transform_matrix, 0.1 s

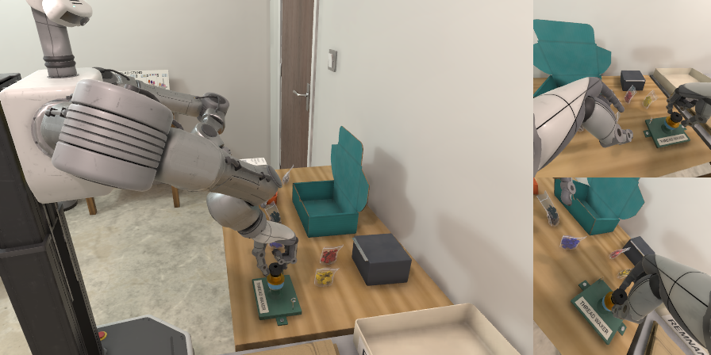R 473 -358 95, -1 -1 -100, 99 17 -1, 18, tips 15 27 134, 17 75 135, 7 47 79, -11 44 71. L 471 -169 162, -3 -63 -78, -100 5 0, 24, tips 14 -23 134, 17 -79 135, 7 -47 80, -11 -44 71. Base. Camera 259 -990 636, 27 87 -42, 95 -30 -1
right matrix: -0.170 0.985 -0.007 0.473 0.985 0.169 -0.011 -0.358 -0.010 -0.009 -1.000 0.095; gripper: 0.018; thumb: 0.015 0.027 0.134; index: 0.017 0.075 0.135; middle: 0.007 0.047 0.079; ring: -0.011 0.044 0.071
left matrix: -0.036 -0.999 -0.029 0.471 -0.777 0.046 -0.628 -0.169 0.629 0.000 -0.778 0.162; gripper: 0.024; thumb: 0.014 -0.023 0.134; index: 0.017 -0.079 0.135; middle: 0.007 -0.047 0.080; ring: -0.011 -0.044 0.071
base: 0.000 0.000 0.000

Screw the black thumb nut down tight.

right matrix: -0.359 0.933 -0.005 0.474 0.933 0.359 0.006 -0.358 0.008 -0.002 -1.000 0.095; gripper: 0.014; thumb: 0.015 0.029 0.134; index: 0.016 0.072 0.135; middle: 0.007 0.047 0.080
left matrix: -0.035 -0.999 -0.029 0.472 -0.777 0.046 -0.628 -0.169 0.629 0.001 -0.778 0.162; gripper: 0.023; thumb: 0.014 -0.022 0.134; ring: -0.011 -0.043 0.070
